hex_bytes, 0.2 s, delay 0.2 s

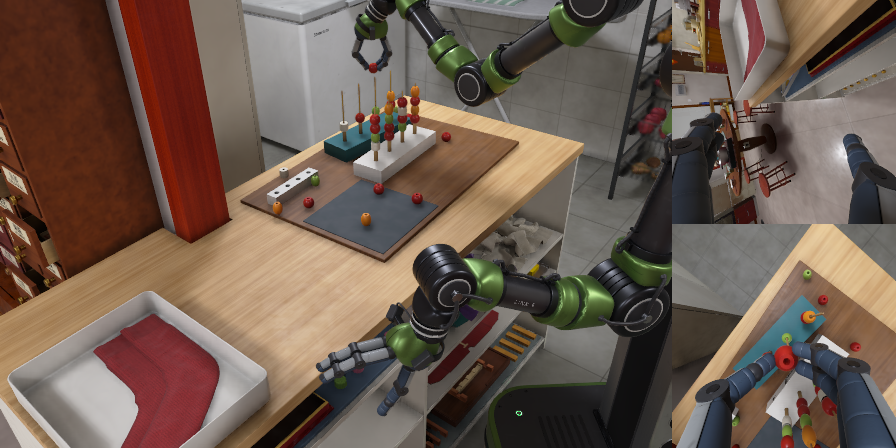R 66 616 1717, 1 98 21, 100 -2 3, 18, tips 0 -17 145, 12 17 146, -12 19 146. L -12 759 659, -78 60 -20, 58 80 15, 126, tips 0 75 145, 12 -74 147, -12 -74 147. Base. Camera 861, -3 56 83, 100 6 0

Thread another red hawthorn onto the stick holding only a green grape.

7F57F8845800800800F94800800800800800800800800800800800800800800800000800800800800800800800800800800800800
